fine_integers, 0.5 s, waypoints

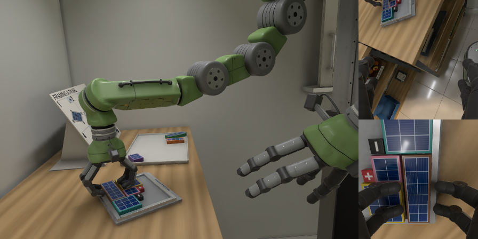R 661 -130 20, -1 0 -100, 97 23 -1, 43, tips 18 -30 130, 18 29 130, -18 29 130, -18 -29 130. L 392 202 138, 38 -56 -74, -92 -14 -36, 126, tips 18 74 147, 18 -74 147, -18 -74 147, -18 74 147. Base. Camera 665 527 350, -29 -93 -23, -95 31 -5
66091,-12960,1997,-19460,-24571,114,4334,1842,-2994,13034,1842,2940,13020,-1842,2921,13002,-1842,-2943,13000,39192,20205,13751,20081,-19576,10601,12610,1843,7401,14657,1843,-7408,14653,-1842,-7408,14653,-1842,7409,14653,0,0,0

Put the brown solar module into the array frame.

66074,-13093,2834,-19458,-24568,114,4325,1842,-2999,13086,1842,2977,13011,-1842,2952,13103,-1842,-3113,13087,39187,20211,13754,20084,-19581,10597,12610,1843,7402,14656,1842,-7410,14652,-1842,-7410,14652,-1842,7410,14652,-7,-6,1
